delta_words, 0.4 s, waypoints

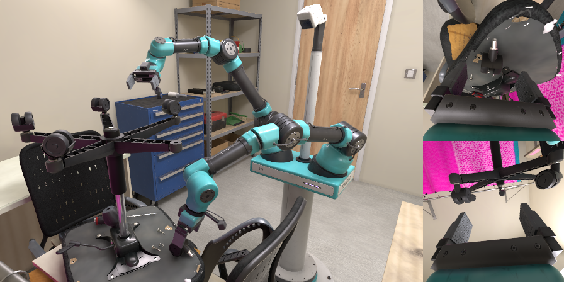R -286 136 1115, -16 45 -88, 98 -1 -18, 94. L -86 597 770, -30 95 5, -43 -9 -90, 94. Camera 1415, 0 32 95, 100 0 0

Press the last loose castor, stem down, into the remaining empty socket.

R right 0 tipaway 0 L left 4 down 11 away 2 ccw 1 tipright 2 close 22
